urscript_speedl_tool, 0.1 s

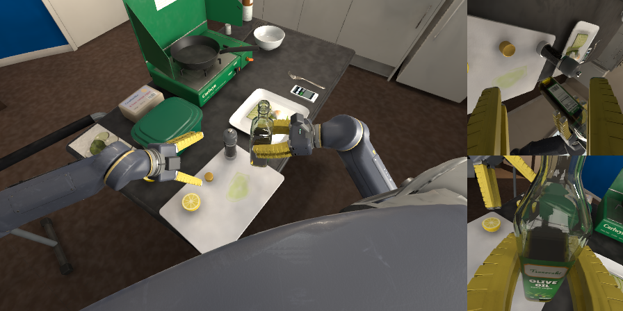R 73 542 411, -90 38 21, 19 -10 98, 59. L -106 564 360, 59 64 49, 4 -63 78, 109. Camera 732, 0 84 55, 100 0 0

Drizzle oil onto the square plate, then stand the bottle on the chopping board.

speedl(in_tool([-0.105, -0.070, 0.067, 0.24, 0.10, 0.18]), a=5) # right
rq_move(141) # right
speedl(in_tool([0.000, 0.000, 0.000, 0.00, 0.00, 0.00]), a=5) # left
rq_move(3) # left
